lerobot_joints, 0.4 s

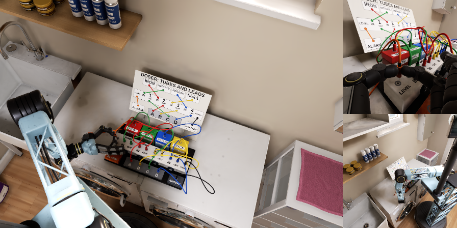R joints -71 81 4 102 97 -91 92, 447 385 110, 91 -42 -4, -42 -91 2, 3, tips 0 -15 158, 30 95 176, 0 12 161, -30 95 177. Torso joints 755. Base. Camera 169 -161 1401, 39 27 -88, 64 -76 5
{"j1.pos": -71.1, "j2.pos": 80.7, "j3.pos": 3.8, "j4.pos": 102.4, "j5.pos": 96.6, "j6.pos": -90.9, "j7.pos": 92.5, "grip.pos": 2, "thumb_x.pos": 0.0, "thumb_y.pos": -15.0, "thumb_z.pos": 158.2, "index_x.pos": 30.3, "index_y.pos": 94.6, "index_z.pos": 176.0, "middle_x.pos": 0.0, "middle_y.pos": 11.7, "middle_z.pos": 160.6, "ring_x.pos": -30.3, "ring_y.pos": 95.2, "ring_z.pos": 176.5, "t1.pos": 755.4, "forward.pos": 0.0, "left.pos": 0.0, "turn_left.pos": 0.0}

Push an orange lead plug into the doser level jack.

{"j1.pos": -71.0, "j2.pos": 80.9, "j3.pos": 3.9, "j4.pos": 102.3, "j5.pos": 96.4, "j6.pos": -90.5, "j7.pos": 92.4, "grip.pos": 0, "thumb_x.pos": 0.0, "thumb_y.pos": -0.1, "thumb_z.pos": 148.2, "index_x.pos": 30.3, "index_y.pos": 94.3, "index_z.pos": 176.2, "middle_x.pos": 0.0, "middle_y.pos": -12.3, "middle_z.pos": 143.7, "ring_x.pos": -30.3, "ring_y.pos": 95.1, "ring_z.pos": 176.6, "t1.pos": 755.4, "forward.pos": 0.0, "left.pos": 0.0, "turn_left.pos": 0.0}
